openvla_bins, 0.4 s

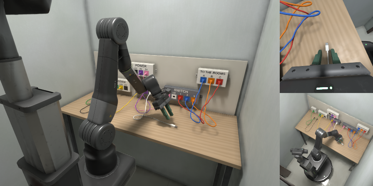R 172 133 914, 49 87 12, -62 44 -65, 30. Base. Camera 555, -2 -92 -39

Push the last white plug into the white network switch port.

133 137 130 123 125 136 63 128 128 128
